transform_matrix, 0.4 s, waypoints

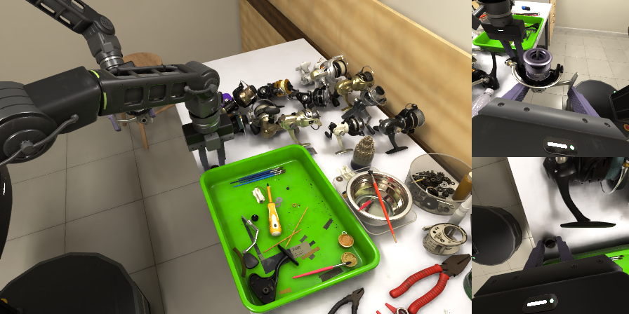R 645 31 18, 0 0 -100, 100 0 0, 31. L 483 195 106, 9 -77 -63, -99 1 -15, 87. Camera 554 -554 660, 17 67 -72, 94 -33 -8
right matrix: -0.001 1.000 -0.005 0.645 1.000 0.001 0.000 0.031 0.000 -0.005 -1.000 0.018; gripper: 0.031
left matrix: -0.120 -0.989 0.087 0.483 -0.638 0.010 -0.770 0.195 0.760 -0.148 -0.632 0.106; gripper: 0.087

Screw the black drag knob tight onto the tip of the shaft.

right matrix: -0.014 1.000 -0.005 0.644 1.000 0.014 -0.001 0.031 -0.001 -0.005 -1.000 0.027; gripper: 0.000
left matrix: -0.121 -0.989 0.088 0.483 -0.637 0.009 -0.770 0.195 0.761 -0.149 -0.631 0.107; gripper: 0.078
